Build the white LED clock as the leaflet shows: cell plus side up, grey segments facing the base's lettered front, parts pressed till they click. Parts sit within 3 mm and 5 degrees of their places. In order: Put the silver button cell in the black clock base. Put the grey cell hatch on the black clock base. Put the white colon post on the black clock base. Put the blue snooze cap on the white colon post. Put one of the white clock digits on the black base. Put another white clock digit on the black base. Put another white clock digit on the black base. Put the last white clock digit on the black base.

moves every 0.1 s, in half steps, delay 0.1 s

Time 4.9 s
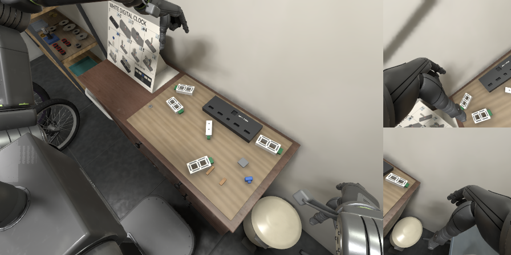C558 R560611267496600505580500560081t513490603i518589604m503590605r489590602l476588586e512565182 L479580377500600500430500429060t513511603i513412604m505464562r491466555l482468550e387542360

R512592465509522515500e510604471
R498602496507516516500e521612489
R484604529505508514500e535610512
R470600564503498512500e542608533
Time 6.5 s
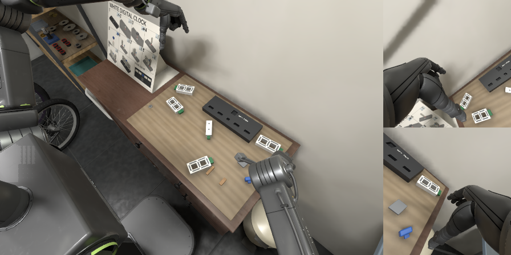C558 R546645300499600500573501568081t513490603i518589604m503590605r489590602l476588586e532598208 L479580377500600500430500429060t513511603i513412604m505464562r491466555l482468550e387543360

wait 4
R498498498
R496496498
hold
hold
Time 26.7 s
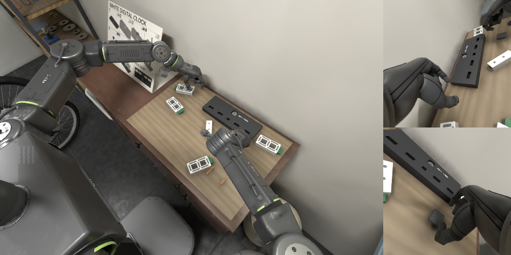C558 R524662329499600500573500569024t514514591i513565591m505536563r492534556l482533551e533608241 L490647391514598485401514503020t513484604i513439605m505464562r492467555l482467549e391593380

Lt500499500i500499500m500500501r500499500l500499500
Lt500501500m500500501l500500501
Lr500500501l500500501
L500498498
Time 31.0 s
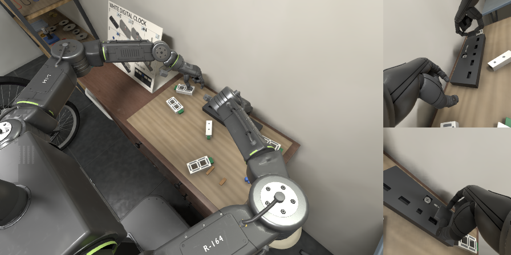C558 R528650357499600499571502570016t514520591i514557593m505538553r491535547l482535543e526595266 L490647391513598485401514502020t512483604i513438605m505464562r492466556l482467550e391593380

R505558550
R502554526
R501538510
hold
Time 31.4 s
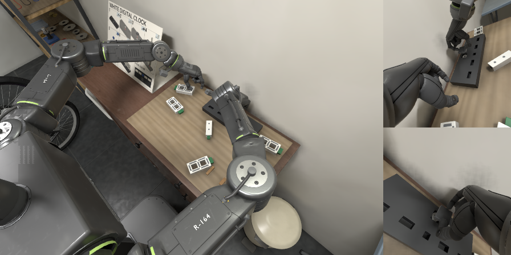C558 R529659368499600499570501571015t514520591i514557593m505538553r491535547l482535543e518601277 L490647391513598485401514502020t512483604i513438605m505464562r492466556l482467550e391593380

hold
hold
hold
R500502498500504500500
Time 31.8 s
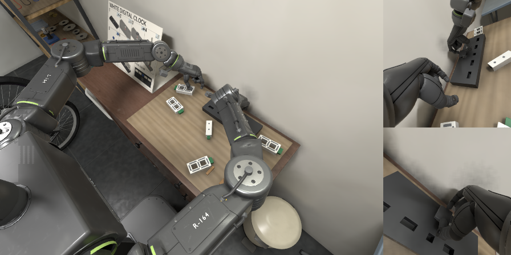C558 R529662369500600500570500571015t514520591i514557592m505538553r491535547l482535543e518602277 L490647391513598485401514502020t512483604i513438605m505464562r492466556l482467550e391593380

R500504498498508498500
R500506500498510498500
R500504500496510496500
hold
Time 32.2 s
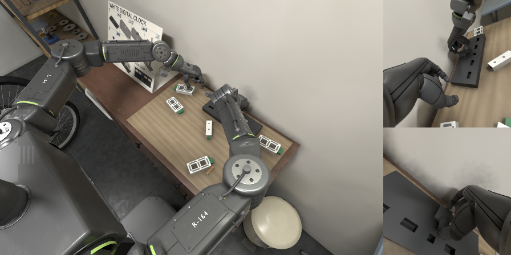C558 R529662369500600499573500569015t514520591i514557592m505538553r491535547l482535543e517603278 L490647391513598485401514502020t512483604i513438605m505464562r492466556l482467550e391593380

R500500498
hold
hold
R502500496504498504500
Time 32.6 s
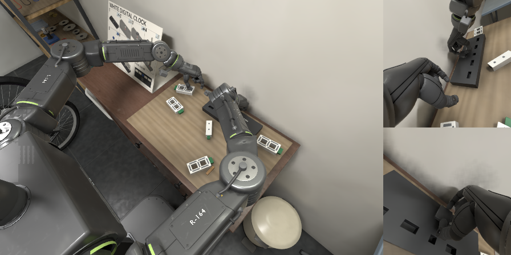C558 R529663369501600498575501566015t514520591i514557592m505538553r491535547l482535543e515603280 L490647391513598485401514502020t512483604i513438605m505464562r492466556l482467550e391593380

R502498496507494508500
R502498496509492511500
R502498496511490513500
R502498496511492511500
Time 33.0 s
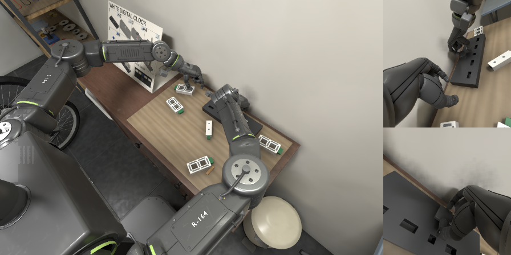C558 R530663369498600500573501568015t514520591i514557593m505538553r491535547l482535543e517603278 L490647391513598485401514502020t512483604i513438605m505464562r492466556l482467550e391593380

R500498494509492509500
hold
hold
hold
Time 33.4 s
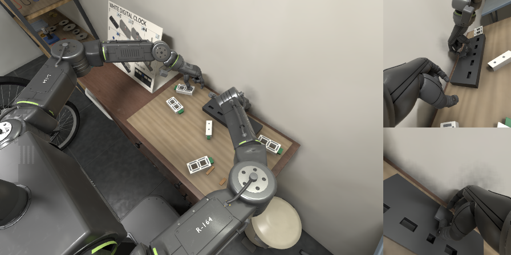C558 R530663369492600505570502572015t514520591i514557593m505538553r491535547l482535543e519605275 L490647391513598485401514502020t512483604i513438605m505464562r492466556l482467550e391593380

R500498498502500502500
R500498496504500504500
R500498496504498504500
R500500496504498504500i502488493r500501499
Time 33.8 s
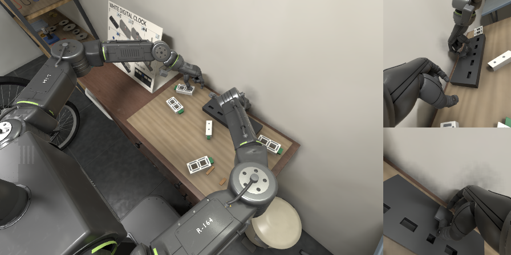C558 R530663369491599506569502572015t514520591i514557593m505538553r491535547l482535543e520605274 L490647391513598485401514502020t512483604i513438605m505464562r492466556l482467550e391593380

hold
R500504496
R500504496
R498506496
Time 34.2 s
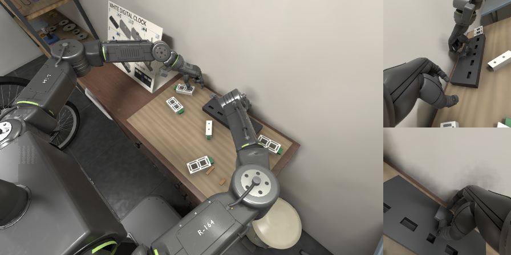C558 R530663369489599508569502573016t514520591i514557592m505538553r491536547l482535543e520605273 L490647391513598485401514502020t512483604i513438605m505464562r492466556l482467550e391593380

R500506498
R498508498
R500508498
hold
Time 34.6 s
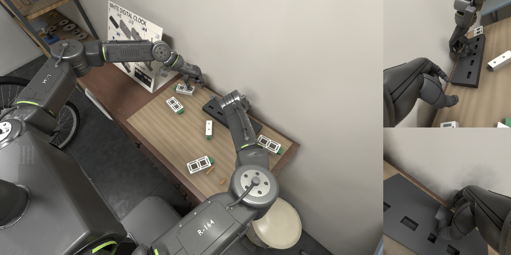C558 R530664369489599508569502573016t514519591i514557592m505538553r491536547l482535543e520606273 L490647391513598485401514502020t512483604i513438605m505464562r492466556l482467550e391593380

R500498498
hold
hold
hold
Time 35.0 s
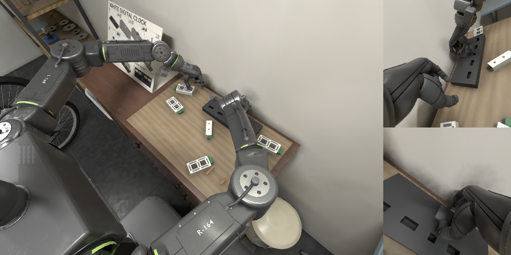C558 R530664369489599508569502573016t514519591i514557591m505538553r491536547l482535543e520606273 L490647391513598485401514502020t512483604i513438605m505464562r492466556l482467550e391593380

hold
hold
R498500496t500512495
R498506496i503487494
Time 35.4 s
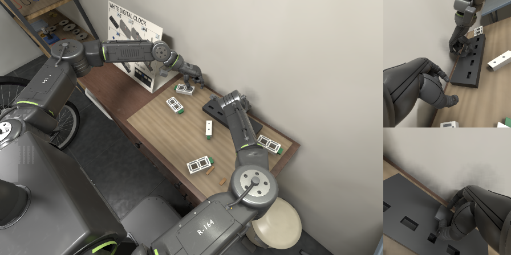C558 R530664369489599508569502573016t514519591i514557591m505538553r491536547l482535543e520606273 L490647391513598485401514503020t512483604i513438605m505464562r492466556l482467550e391593380

R498512496
R500516498
R498518498
hold
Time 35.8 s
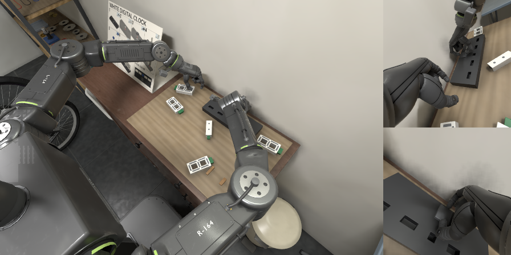C558 R530664369489599508569502572016t515519591i516557591m505538553r491536547l482535543e520607273 L490646391513598485401514503020t512483604i513438605m505464562r492466556l482467550e391593380

R498518498
R498518500
hold
R498518498
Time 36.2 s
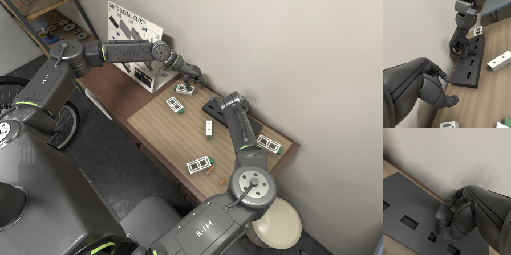C558 R530665369489599508569501572016t515519590i516557591m505538553r491536547l482535543e520607274 L490646391513598485401514503020t512483604i513438605m505464562r492466556l482467550e391593380

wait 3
R498516500t500508498i500491498
R498512500t500502500i500498500
R498508500t500499500i500501500
R500502498t500498500
R500492498t500497500i500502500
R500478498t500497500i500503500
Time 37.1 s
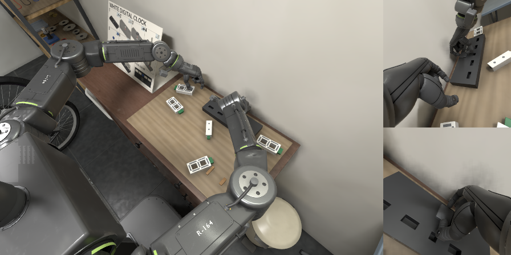C558 R530665369489599508569502573017t514519590i516558590m505538553r491536547l482535543e520607274 L490647391513598485401514502020t512483604i513438605m505464562r492466556l482467550e391593380

R498462498t500495500i500504500
R498456496t499497501i499504501m500499503r500500501l500500501
R498456496i498503501m500500505r500498505l500500503
R500460498i498502501m500500505r500499504l500499503
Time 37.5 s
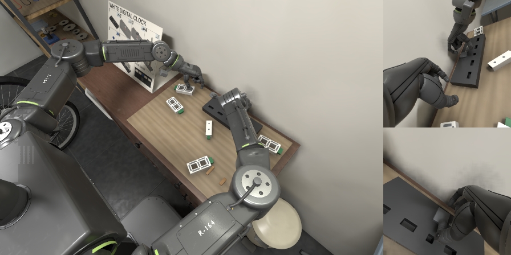C558 R530661369489599508569502573024t514514590i516562590m505538553r491536547l482535543e520605273 L490647391513598485401514502020t512483604i513438605m505464562r492466556l482467550e391593380

R498472498m500500505l501498505
R498484498m500499504r500498503l501498503
Rm500499504r500498503l500500502
Rl500500502
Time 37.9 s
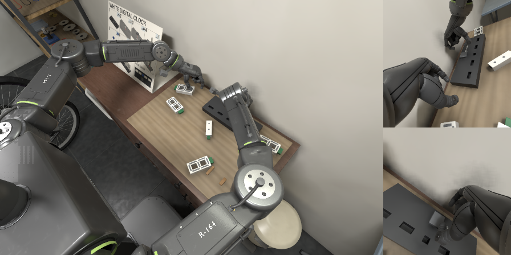C558 R529656369489599508569502573025t513514591i514564591m505537560r491534552l482533548e521603273 L490647391513598485401514502020t512483604i513438605m505464562r492466556l482467550e391593380

Rr500500502
hold
Rt500499503i499503505
Rt500493510i498511511
Rt501484513i499519512
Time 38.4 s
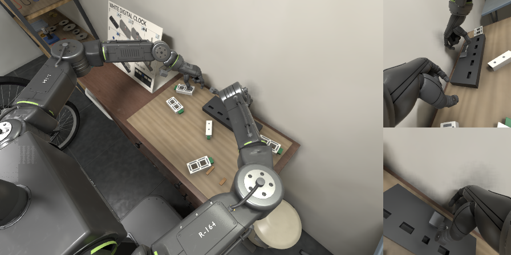C558 R529655369489599508569502573026t513513593i513567595m505537562r492533555l482533550e521602273 L490647391513598485401514502020t512483604i513438605m505464562r492466556l482467550e391593380

Rt500480509i500520507r500501501
Rt500484503
Rt499492500
Rt499496499
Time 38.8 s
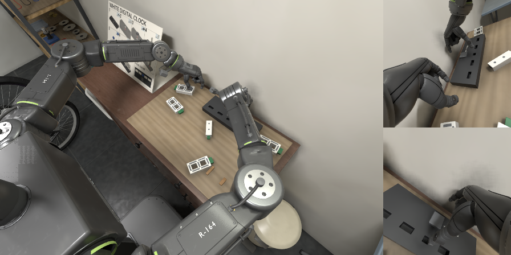C558 R529655369489599508569502573059t513492604i512589604m505537562r492534556l482533550e521602273 L490647391513598485401514502020t512483604i513438605m505464562r492466556l482467550e391593380

hold
hold
hold
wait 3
R481490485498516498500t500510501i500490501 L487474493496502496500
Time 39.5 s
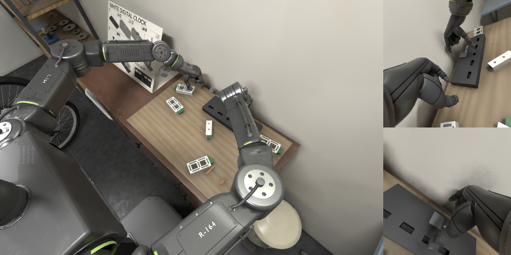C558 R529655369489599508569502573060t513490603i512589604m505537562r492534556l482533550e521602273 L490647391513598485401514502020t512483604i513438605m505464562r492466556l482467550e391593380

R462482474496534496500t500516501i500484501 L473448490491502493500
R439472462494552494500t500515501i500485501e495470510 L459422487489504489500
R427468455492562495500t500513500i500487500e486448525 L453412485487504487500
R418482449490568495500t500507500i500494500e473432542 L457416487487504487500e464492502
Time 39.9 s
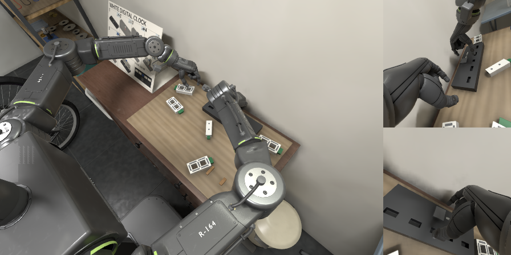C558 R523653365492599507582502557037t513505604i512573605m505537562r492534556l482533550e521600273 L486638390518596480402519503020t512483604i513438605m505464562r492466556l482467550e386592380

R416502449488570495500t500506500i500495500e452412559 L465428488487504491500e462488497
R420528449488570495500t500502500e429406573 L477454491492502495500
R426540449488568495500t501508499i501491499m500500499r500500498l500500499e413414578
R439544452490560495500t500502500i500498500m501500500r500500499l501500500e414442570
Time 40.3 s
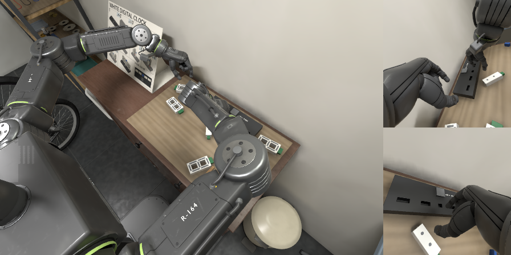C558 R509654357497600504598502520027t513512604i513566605m505537562r492534556l482533550e515587281 L480627388522594474403524503020t512483604i513438605m505464562r492466556l482467550e378589380

R451536461492550495500t500507499i500493499m500500499e426466555
R470522474494532496500t500498501i500503501m500500501r500500501l500500501e448482536
Rt500498500
hold
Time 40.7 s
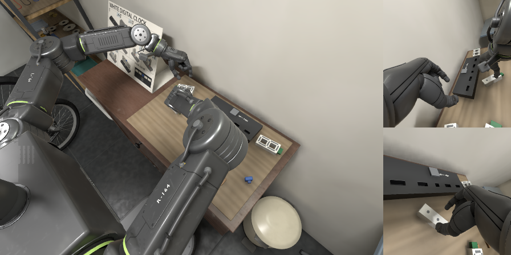C558 R501660351501600500600499493021t513516604i513563605m505537562r492534555l482533550e502578291 L480627388523594474403524503020t512483604i513438605m505464562r492466556l482467550e377589380

hold
hold
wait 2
R498516498
R498532496e504532504
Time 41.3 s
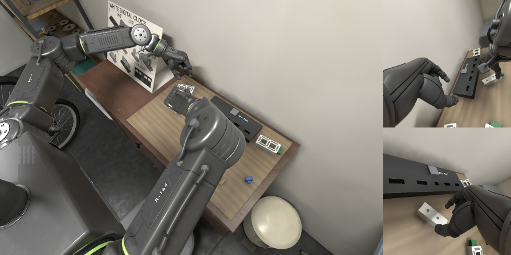C558 R501660351501600499600499492025t513513604i513565606m505537563r492534556l482533550e501578291 L480627388522594474403524503020t512483604i513438605m505464562r492466556l482467550e377589380

R498542496e504542506
R500538496e504538504
R500524498502500500500
R500512498
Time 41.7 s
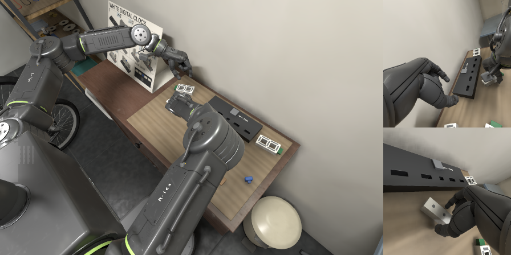C558 R501667351500600499600500492025t513513604i513565606m505537563r492534556l482533550e501583292 L480627388522594474403524503020t512483604i513438605m505464562r492466556l482467550e377589380

hold
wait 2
R500498496t500503500i500497499
R500498494t500505500i500494499
R500498496i500495500
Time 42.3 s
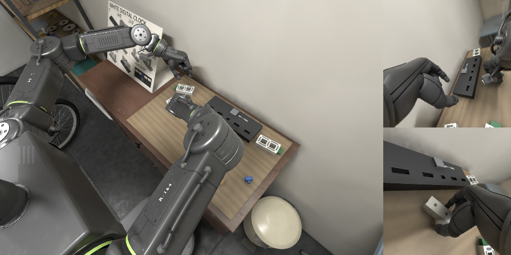C558 R501668351500600500600500492023t513515604i513563605m505537563r492534556l482533550e502584292 L480627388522594474403524503020t512483604i513438605m505464562r492466556l482467550e377589380

Rt500504500i500496500
R500496498t500503500i500496500
R500496498t500503500i500496500
R500492498t500503500i500496500
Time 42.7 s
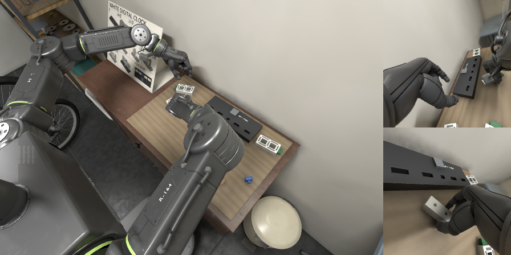C558 R501668350500600500600500492015t513519604i513558605m505537563r492534556l482533550e502584292 L480627388522594474403524503020t512483604i513438605m505464562r492466556l482467550e377589380

R500484498t500504500i500496500
R500462498i500496500e498472496
R500438496502498504500t500502500i500498500e503452488
R501422486507486516500t500508498i501492497m500500498r500500498l501500498e535444460
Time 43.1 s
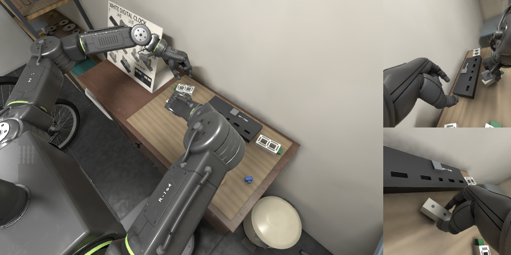C558 R501664351500600500600500492012t513521605i513555606m505537563r492534556l482533550e502583292 L480627388522594474403524503020t512483604i513438605m505464562r492466556l482467550e377589380

R500420476514472527500t501514496i502486495m500500497e569448425
R502430466521460539500t501516495i502485494r500500497
R501440462527454544500t501516495i502485495m500500497l500500498 L503496492498500498500
R499448460527452546500m500500497r500500498 L504492470494502494500
